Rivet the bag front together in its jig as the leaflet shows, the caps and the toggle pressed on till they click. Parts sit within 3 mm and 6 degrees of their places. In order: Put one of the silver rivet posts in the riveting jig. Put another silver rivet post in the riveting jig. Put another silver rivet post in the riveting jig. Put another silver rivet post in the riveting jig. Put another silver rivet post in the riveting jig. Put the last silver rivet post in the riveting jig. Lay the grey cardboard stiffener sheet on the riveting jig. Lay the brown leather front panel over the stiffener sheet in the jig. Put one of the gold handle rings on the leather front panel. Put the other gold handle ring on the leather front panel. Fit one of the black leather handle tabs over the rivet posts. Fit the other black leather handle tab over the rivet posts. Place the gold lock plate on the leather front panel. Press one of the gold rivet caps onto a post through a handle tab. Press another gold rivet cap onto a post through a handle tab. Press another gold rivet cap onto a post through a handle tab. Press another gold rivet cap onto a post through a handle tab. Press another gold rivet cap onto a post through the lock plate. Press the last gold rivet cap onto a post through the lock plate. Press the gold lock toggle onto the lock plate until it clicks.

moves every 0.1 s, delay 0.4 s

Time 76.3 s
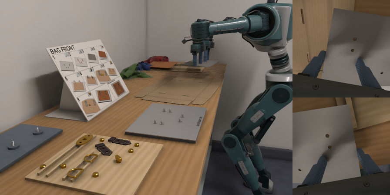C516 R597571703498600491538509592068e647514765 L577570665506599509556489582068e562515586

hold
hold
B500501500
B500503500
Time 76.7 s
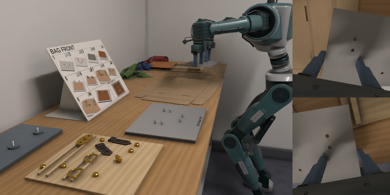C516 R597571701498600491539509592068e646514764 L578571663507599509557489582068e563515583

B500505501
B499507501
B499509502
B499511502
B499513502
B499514502
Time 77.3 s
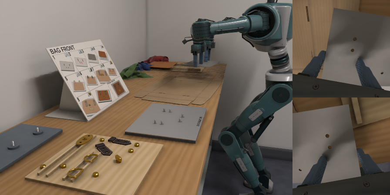C516 R597571700498600491539509592068e645514763 L577571662506599508557489582068e563515582

B498516502
B498518503
B498521503
R498499494 B498522504
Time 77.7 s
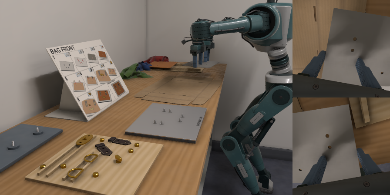C516 R595571695498600491538509592068e643514759 L575571657506599508556489582068e561515578

B498523504
B498525504
B498527504
B498529504
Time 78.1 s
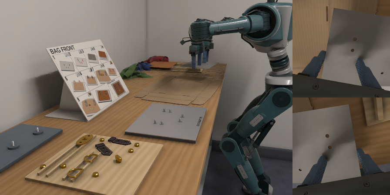C516 R592571688498600491537509592068e639514752 L572570649506599508556489582068e559515570

B497530505
B497531505
B497532505
B497534505
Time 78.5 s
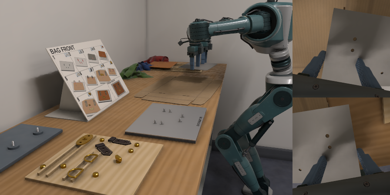C516 R587571677498600491536509593068e633514742 L568571639506599509555489583068e555515559

B497534505
B497536506
B497536506
B496538506
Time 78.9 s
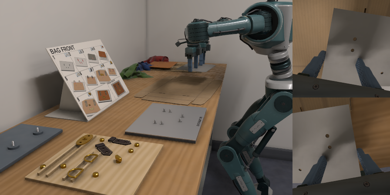C516 R581571664498600491535509593068e627514729 L563570625506599509553489584068e551515545

B496539506
B496540506
B497539506
B496540506
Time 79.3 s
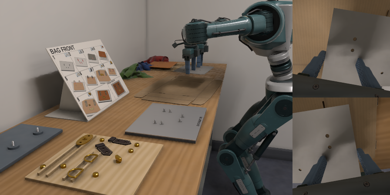C516 R575571648498600491533509594068e619514714 L557571609506599509552489585068e547515529

B496541506
B496541507
B496542507
B496542507
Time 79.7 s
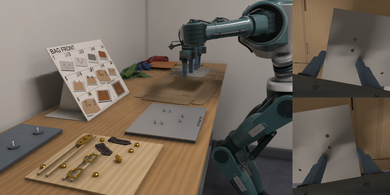C516 R568571631498600491532509594068e611514698 L551571591506599509551489586068e543515511

B496542506
L502499505 B496542506
B496542507
B497541507
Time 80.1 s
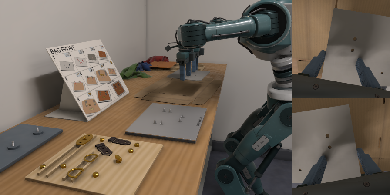C516 R561571613499600491530509595068e604514680 L545571573506599509549489587068e538515493

B497541506
B496541506
B496541506
B496539507
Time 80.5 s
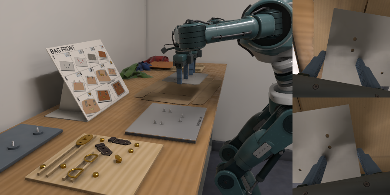C516 R555571594499600491528509596068e596514662 L539571554506599509547489588068e534515473

B497539506
B497538506
B497537506
B496537506
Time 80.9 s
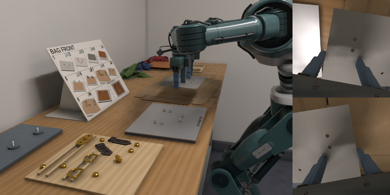C516 R549571575499600491526509596068e589514645 L534571535505599509546489588068e530515455

B496535505
B497534505
B497533505
B497532505
